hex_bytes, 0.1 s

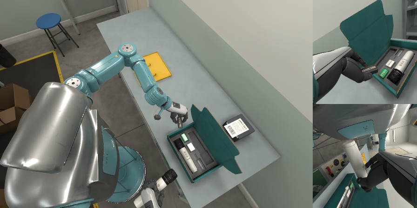R -16 697 3, 34 82 47, -58 -21 78, 18, tips 16 24 124, 16 70 125, 7 45 62. L 99 767 306, 11 96 -25, -99 8 -10, 11, tips 15 -28 124, 15 -63 126, 7 -44 67. Base. Camera 939, -3 88 47, 100 3 0

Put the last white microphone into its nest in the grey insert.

800800800800800800F83800800800800800800800800800800800800800800800FFF8008008008017E780D800800800800800800
